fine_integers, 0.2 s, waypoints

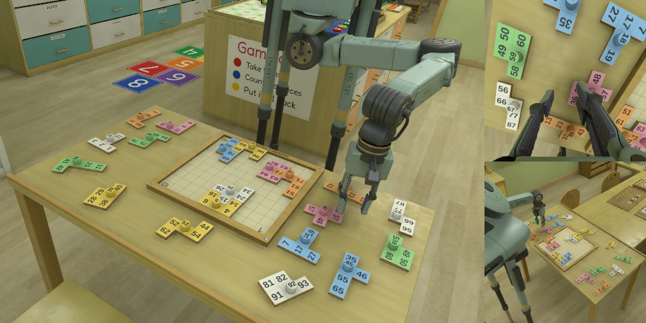R 666 230 57, -1 -1 -100, 17 -99 1, 40. Base. Camera 1390 178 603, -79 -24 -56, -34 94 8
66575,23045,5701,31207,2607,-95,3991,0,0,0

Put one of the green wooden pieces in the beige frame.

70504,31142,5702,31037,4747,-58,3990,-12,-27,0
